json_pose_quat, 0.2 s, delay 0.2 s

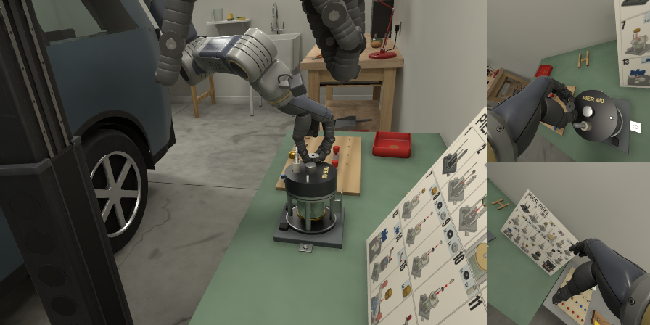R 368 -393 1248, 0 0 -100, 100 0 0, 96, tips 15 -12 123, 21 106 124, 4 106 125, -13 107 122, -28 104 102. L 449 22 993, 0 0 -100, -88 -47 0, 17, tips 16 -30 124, 23 -61 125, 6 -62 125, -9 -40 60, -21 -39 55. Base. Camera 387 -644 1288, -11 90 -42, 99 8 -8
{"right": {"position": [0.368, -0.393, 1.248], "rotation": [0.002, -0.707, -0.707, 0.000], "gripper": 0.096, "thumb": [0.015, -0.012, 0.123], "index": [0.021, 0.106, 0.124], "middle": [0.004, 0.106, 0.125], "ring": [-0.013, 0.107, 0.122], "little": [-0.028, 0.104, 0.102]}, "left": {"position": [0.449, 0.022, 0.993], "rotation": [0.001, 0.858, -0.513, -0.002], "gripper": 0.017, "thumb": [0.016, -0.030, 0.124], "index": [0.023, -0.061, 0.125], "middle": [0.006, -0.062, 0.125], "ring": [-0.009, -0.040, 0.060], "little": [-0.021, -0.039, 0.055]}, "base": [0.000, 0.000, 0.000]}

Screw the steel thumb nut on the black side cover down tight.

{"right": {"position": [0.369, -0.393, 1.248]}, "left": {"position": [0.449, 0.021, 0.993], "rotation": [0.001, 0.571, -0.821, -0.002], "gripper": 0.001, "thumb": [0.016, -0.045, 0.119], "index": [0.022, -0.056, 0.123], "middle": [0.006, -0.054, 0.122], "ring": [-0.009, -0.041, 0.058], "little": [-0.021, -0.040, 0.052]}}
